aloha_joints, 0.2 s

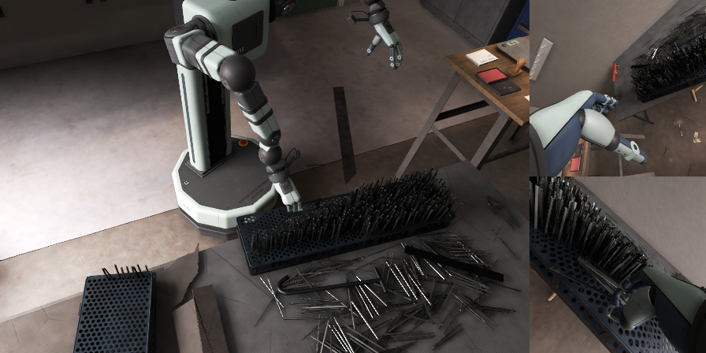R joints 110 12 14 102 17 33 18, 550 -206 83, 12 18 -98, 92 -40 4, 0, tips 14 32 90, 16 44 92, 5 37 58, -8 35 51. L joints 152 41 48 113 60 -8 -23, 504 222 409, 0 0 -100, -100 0 0, 81, tips 13 10 103, 18 -89 104, 3 -89 105, -11 -90 102. Torso joints 622. Base. Camera 987 -880 1161, -42 49 -76, 73 68 4
[2.654, 0.713, 0.831, 1.976, 1.043, -0.134, -0.395, 1.00, 0.013, 0.010, 0.103, 0.018, -0.089, 0.104, 0.003, -0.089, 0.105, -0.011, -0.090, 0.102, 1.915, 0.210, 0.250, 1.773, 0.300, 0.576, 0.319, 0.00, 0.014, 0.032, 0.090, 0.016, 0.044, 0.092, 0.005, 0.037, 0.058, -0.008, 0.035, 0.051, 0.622, 0.000, 0.000, 0.000]

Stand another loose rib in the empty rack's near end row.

[2.655, 0.713, 0.831, 1.976, 1.043, -0.134, -0.395, 1.00, 0.013, 0.010, 0.103, 0.018, -0.089, 0.104, 0.003, -0.089, 0.105, -0.011, -0.090, 0.102, 1.956, 0.114, 0.259, 1.762, 0.431, 0.529, 0.309, 0.00, 0.015, 0.035, 0.089, 0.016, 0.041, 0.091, 0.005, 0.037, 0.058, -0.008, 0.034, 0.051, 0.622, 0.000, 0.000, 0.000]
